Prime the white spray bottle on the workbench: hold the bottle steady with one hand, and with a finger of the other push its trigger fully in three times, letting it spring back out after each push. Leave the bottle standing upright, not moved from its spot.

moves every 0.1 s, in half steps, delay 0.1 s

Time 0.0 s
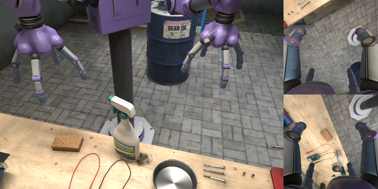C540 R421600400500600500600500510195t500390679i609500679m500609679r391500679 L566606427500600500400500490196t500610679i610500679m500390679r390500679

hold
Lt500491504i495500502m500505502r505500502
Lt500455512i483498507m500517507r517499507
Lt500417508i445496512m499555512r555498512
Lt500391488i433495509m499567509r567497509
Lt500407472i436497502m499564503r564497502
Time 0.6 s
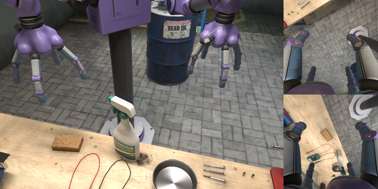C540 R421600400500600500600500510195t500390679i609500679m500609679r391500679 L566606427500600500400500490140t500567691i592498686m500408686r408499686

Lt500446474i463498498m500537498r537498498
Lt500479486i494499500m500507500r506499500
Lt500494495i500500499m500500499r500500499
Lt500505504i495502491m500504491r505501491
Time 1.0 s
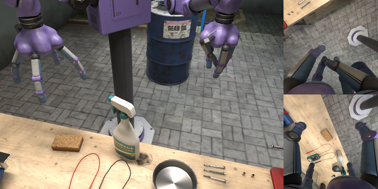C540 R421600400500600500600500510195t500390679i609500679m500609679r391500679 L566606427500600500400500490000t500477664i534495689m499466690r466496689

Lt500512509i492504468m501508468r508503468
Lt500519512i498505451m501503450r502503451
Lt500516510i507503454m501496455r494502457
Lt500518511i510502473m501505465r490501473
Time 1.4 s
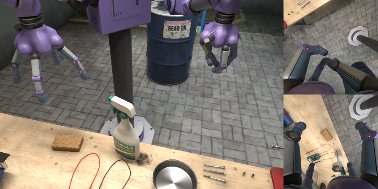C540 R421600400500600500600500510195t500390679i609500679m500609679r391500679 L566606427500600500400500490000t500478665i524498660m499465669r476499660

Lt500510505i505500490m500495491
Lt500506503i504500497m500496496r496500496
Rt500501500i499500500m500499500r501500500 Lm500497497r498500498
R502502498500502498500t500512500i488500500m500488500r512500500 L500500498498504500500t500501501
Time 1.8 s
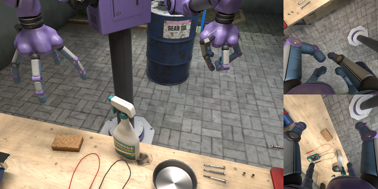C540 R421600400500600500600500510195t500390679i609500679m500609679r391500679 L566606427500600500400500490012t500499678i532500633m500467636r467500633

R505506493501506494500 L501500494494508503500m500499498
R511510487503510488500t500510500i489500500m500489500r511500500 L501500488488514503500
R516514482504514483500t500506499i490500499m500490499r510500499 L502498484482520504500
R520518480506518479500t500505500i489500500m500489500r511500500 L502496482478524505500
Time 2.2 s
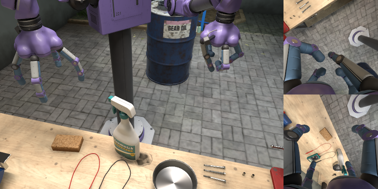C540 R422601399504600501600495506175t500402679i597500679m500597679r403500679 L567606425498600495400498496015t500500679i534500632m500466632r466500632

R524520479507518475500t500505500i489500500m500489500r511500500 L502494482478526505500
R523522477507520473500t500507500i488500500m500488500r512500500 L500496482476528503500
R523524475507520473500t500508500i489500500m500489500r511500500 L498496484476528503500
R523524477507518471500t500509500i489500500m500489500r511500500 L500496486476528501500
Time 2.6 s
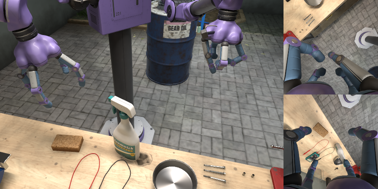C540 R427605395522598504597479492155t500409679i584500679m500584679r416500679 L567605421493598480401497515015t500500679i535500632m500466632r466500632

R525522477507518471500t500509500i488500500m500488500r512500500 L501494488474528501500
R524522479507518471500t500509500i488500500m500488500r512500500 L499496490474528499500
R524522479507518471500t500509500i495500500m500495500r505500500 L499496492476528499500
R524522479507518471500t500509500i496500500m500496500r504500500 L497496492475528497500
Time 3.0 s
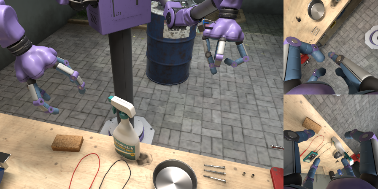C540 R433610390542591505589461477130t500421679i570500679m500570679r430500679 L566604418487593464407501536015t500500679i535500632m500466632r466500632

R522522479507516471500t500509500m500498500r502500500 L497496494475528497500
R522524481505516471500t500502499i494500499m500494499r506500499 L498498496475528495500
R522524481505516471500t500509499i483500497m500483497r517500497 L496496496475526495500
R522524483507516471500t500503500i496500500m500496500r504500500 L494496497475526495500
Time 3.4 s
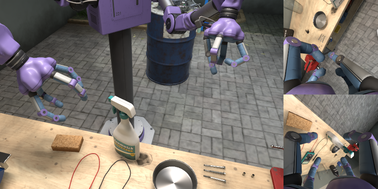C540 R439614386560580503576445465115t500431679i566500679m500566679r434500679 L566603416481585451416512553015t500500679i535500632m500466632r466500632

R520524484504516469500t500512499i490500499m500490499r510500499 L494496497475526493500
R518524484504518469500t500499500i509500501m500509501r491500501 L494498499475526493500
R518524484504518469500i508500501m500508501r492500501 L490496499473526493500
R518526486505516471500t500495501 L492498501473526491500
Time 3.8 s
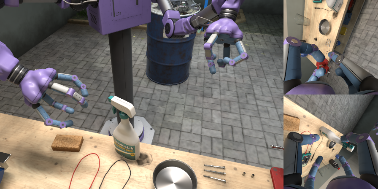C540 R444619382576565498557432454098t500439678i556500678m500556678r444500678 L564601415475576441429527565015t500500679i535500632m500466632r466500632

R519528488505516471500 L490500501473526491500
R515528490503518471500 L488498501473524491500
R515530492503518471500 L488500501473524491500
R517530494502518470500 L486500502473524491500
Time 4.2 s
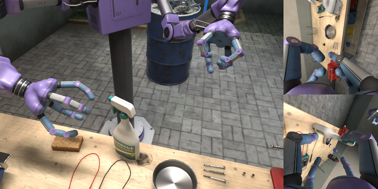C540 R448624379587548490536424446112t500434679i565500679m500565679r435500679 L561601415468566432444545569015t500500679i535500632m500466632r466500632

R517532494503518471500 L488502501473522491500
R518532498503520471500 L486502502473522491500
R516534502503522471500 L484502504471522491500
R517538508505522473500 L484502504471522491500
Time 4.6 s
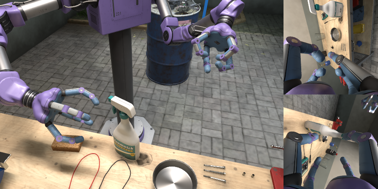C540 R452629378594529479511420441112t500434679i565500679m500565679r435500679 L558600415460554426459562567015t500500679i535500632m500466632r466500632

R520538512505522475500 L484504502469522492500
R524540517503522475500 L484504502469520494500
R529540525503524475500 L486506504469518494500
R534536530505522477500 L486506504469518496500
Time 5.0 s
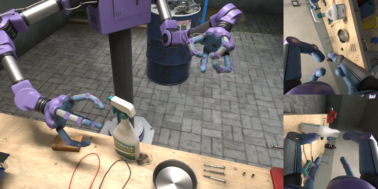C540 R456637380593512465487422439112t500434679i565500679m500565679r435500679 L555600415451540422473578556015t500500679i535500632m500466632r466500632

R536530534506520481500 L488506501470516498500
R534522532504516485500 L492506501476512499500
R528516529505510489500 L494506501482506498500
R516510518503506494500 L496504500488504499500
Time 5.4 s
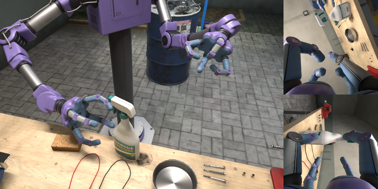C540 R463643386587500451466427440112t500434679i565500679m500565679r435500679 L552601416444525421481589541015t500500679i535500632m500466632r466500632

R507504507
hold
hold
hold
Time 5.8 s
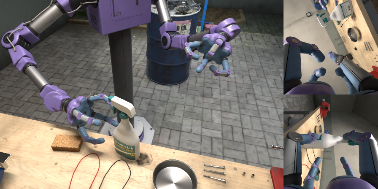C540 R465644389586498449463429440112t500434679i565500679m500565679r435500679 L551601416442521421482591537015t500500679i535500632m500466632r466500632

R506500497
R513502492
R522504485
R530506482
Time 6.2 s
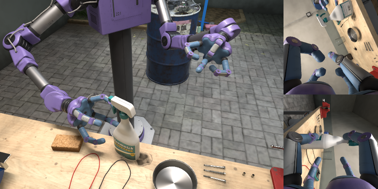C540 R466644388586498449463429440112t500434679i565500679m500565679r435500679 L551601416442521421482591537015t500500679i535500632m500466632r466500632

R534506480500498498500
R538508477
R543510475
R547510474500500502500
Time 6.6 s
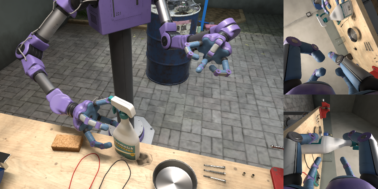C540 R473645384587497450463430440112t500434679i565500679m500565679r435500679 L551601416442521421482591537015t500500679i535500632m500466632r466500632

R555510469
R560512465t500505500i495500500m500495500r505500500
R564514462
R560514465t500505500i495500500m500495500r505500500
